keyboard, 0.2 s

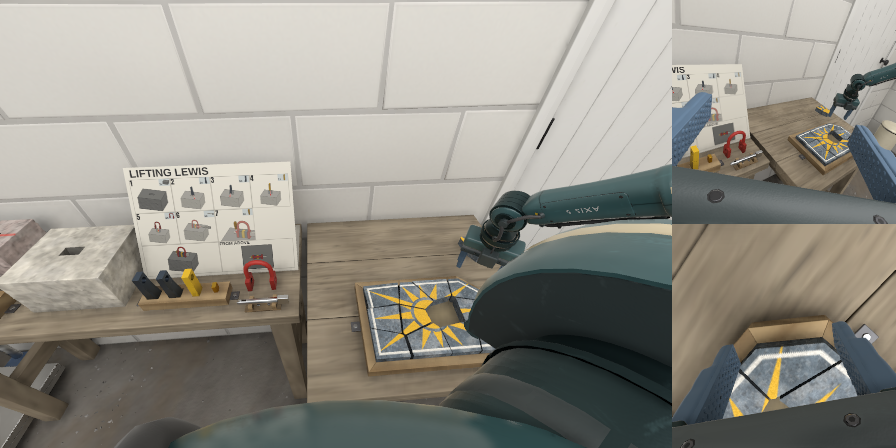R 351 526 418, 9 99 12, 85 -1 -53, 75. L -391 151 43, 59 9 80, 80 -3 -59, 110. Base. Head -32 42. Camera 1374, 0 67 74, 100 0 0

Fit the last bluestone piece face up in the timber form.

R> d23 f1 w39 k3 q12 j1
